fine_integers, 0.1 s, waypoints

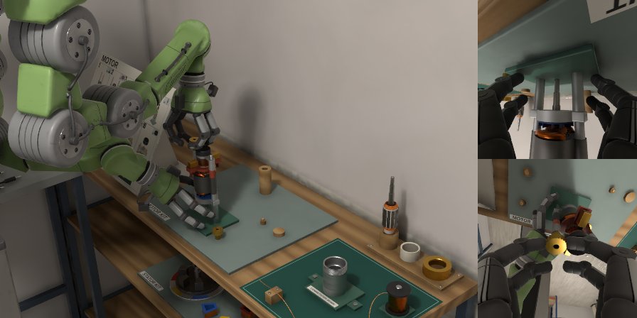R 421 -30 203, -15 -5 -99, 33 -94 0, 21, tips 18 -20 130, 18 17 130, -18 15 129, -18 -15 129. L 430 -51 42, 66 -36 -66, 47 88 0, 93, tips 19 54 147, 18 -55 146, -18 -54 147, -18 54 147. Base. Camera -329 -1300 927, 51 73 -46, 81 -59 -5
42124,-3013,20258,30620,5191,-2391,2074,1837,-1987,13000,1842,1687,12997,-1842,1474,12927,-1842,-1499,12919,42979,-5061,4210,5637,22332,-2551,9323,1874,5440,14657,1842,-5483,14598,-1842,-5368,14660,-1842,5390,14682,0,0,0

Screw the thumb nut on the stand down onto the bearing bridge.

42114,-2155,20139,31348,-2399,-2587,390,1837,-487,12200,1842,-413,11697,-1842,-426,11726,-1842,402,11719,42689,-4788,2830,5726,22476,-2359,10968,1994,5981,14608,1842,-6582,14504,-1842,-5435,14651,-1842,5424,14679,-52,23,1
